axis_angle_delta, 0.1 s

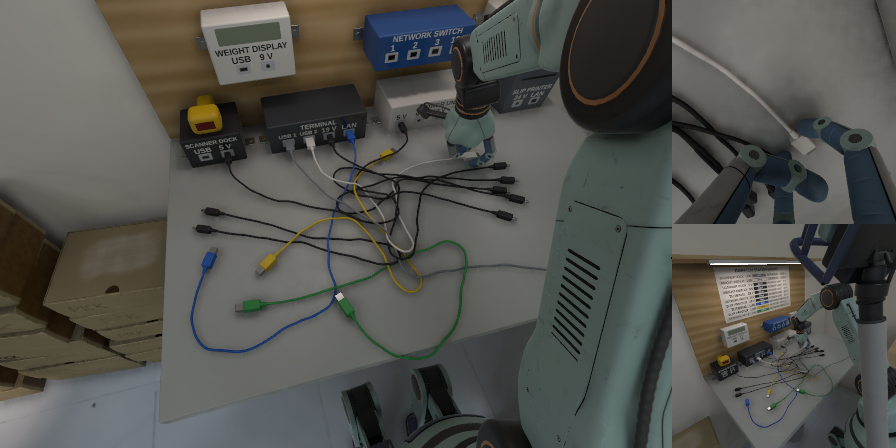R 484 -207 863, 8 -25 -97, 26 -93 26, 36, tips 0 29 102, 22 12 147, -21 12 146. Base. Head -15 56. Camera 55 192 1371, 54 -14 -83, -26 -97 0

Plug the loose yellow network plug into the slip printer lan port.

position: -1.2 0.4 0.0; rotation: 0.41 0.81 -0.42 0.2; gripper: 3.6; thumb: 0.0 0.0 0.0; index: 0.0 -0.1 0.0; middle: 0.0 0.0 0.0
base: 0.0 0.0 0.0
